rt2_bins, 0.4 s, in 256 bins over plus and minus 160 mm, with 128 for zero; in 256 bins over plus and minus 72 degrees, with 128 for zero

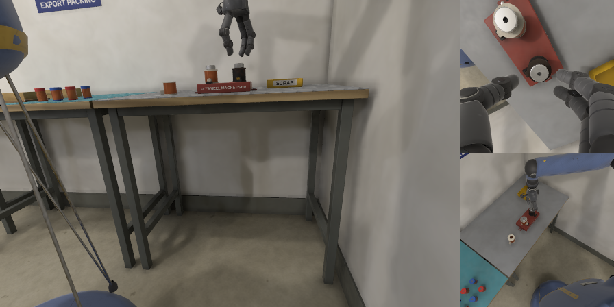R 789 -3 948, 1 0 -100, 100 1 1, 58, tips 0 -41 176, 15 39 178, -15 39 178. Base. Camera 107 -602 845, 68 66 -31, 69 -73 -5

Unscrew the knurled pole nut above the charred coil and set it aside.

0 129 129 102 128 128 127 185 128 133 126 128 125 127 128 125 127 128 128 128
